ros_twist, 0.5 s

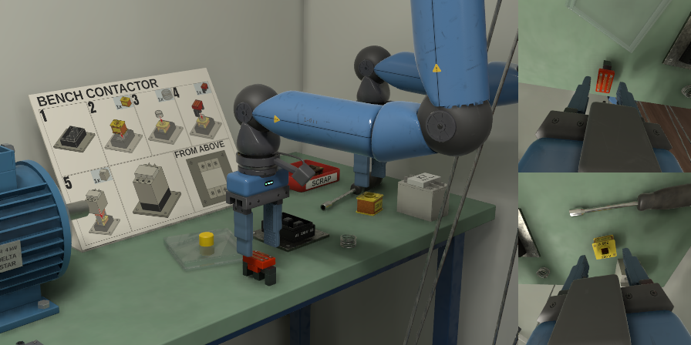R 398 -141 76, 0 -1 -100, 17 -99 1, 64. L 333 254 64, 0 0 -100, -6 -100 0, 50. Base. Camera -527 1154 559, 66 -69 -29, -73 -69 -1

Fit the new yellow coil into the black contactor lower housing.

right_twist: {linear: {x: 0.000, y: 0.000, z: -0.032}, angular: {x: 0.00, y: 0.00, z: 0.00}}
right_gripper: {position: 0.064}
left_twist: {linear: {x: 0.000, y: 0.000, z: 0.000}, angular: {x: 0.00, y: 0.00, z: 0.00}}
left_gripper: {position: 0.050}
cmd_vel: {linear: {x: 0.000, y: 0.000}, angular: {z: 0.000}}
